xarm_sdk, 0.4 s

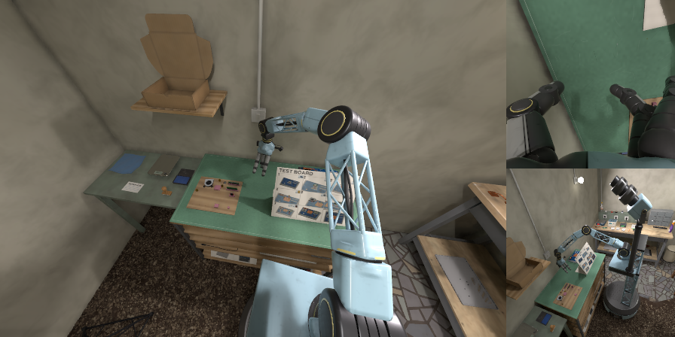R 806 347 933, 0 -1 -100, -99 14 0, 83, tips 0 -60 176, 30 124 157, 0 46 178, -30 125 157. Base. Head 15 48. Camera 16 224 1741, 65 17 -74, 26 -97 0
arm.set_servo_cartesian([805.7, 347.1, 932.7, 180.0, -0.3, -98.3])
arm.set_gripper_position(463)
arm.move_thumb(0.0, -60.2, 175.8)
arm.move_index(30.3, 124.4, 156.8)
arm.move_middle(0.0, 46.1, 177.8)
arm.move_ring(-30.3, 124.9, 156.8)
base.move(0.0, 0.0, 0.0)
head.move(14.9, 47.9)

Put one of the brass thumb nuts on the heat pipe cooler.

arm.set_servo_cartesian([778.2, 448.1, 927.6, 180.2, -0.2, -104.7])
arm.set_gripper_position(284)
arm.move_thumb(0.0, -44.3, 175.7)
arm.move_index(30.3, 124.8, 156.6)
arm.move_middle(0.0, 27.8, 177.9)
arm.move_ring(-30.3, 124.5, 156.4)
